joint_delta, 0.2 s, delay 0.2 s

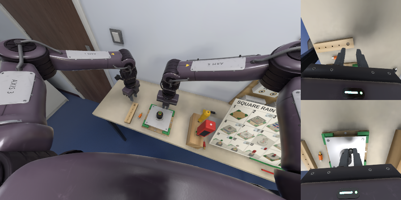R joints 104 13 -117 94 -66 11 -1, 469 -27 106, 1 0 -100, -14 -99 0, 12. L joints 100 36 -115 92 -71 7 34, 513 189 100, 0 0 -100, 93 -37 0, 30. Torso joints 788. Base. Camera 129 13 639, 58 9 -81, 16 -99 0

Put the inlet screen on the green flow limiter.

R519482546557465505574497 L500499500499500500500500 B500500500
